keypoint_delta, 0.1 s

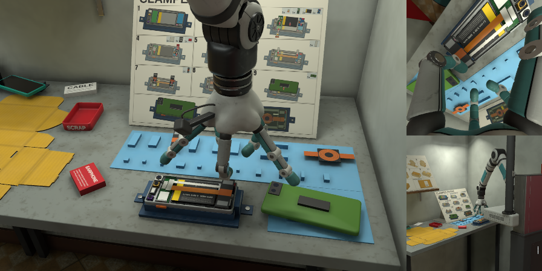R 35 422 523, 0 100 0, 29 0 96, 50, tips 0 -33 134, 113 -37 129, 19 27 134, -19 27 134, -111 -36 131. Base. Camera 485, -2 57 82, 100 4 0

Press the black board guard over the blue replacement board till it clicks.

R500502500498500495501500504t500496504i500500500m502503504r498503504l497499496 B500500500
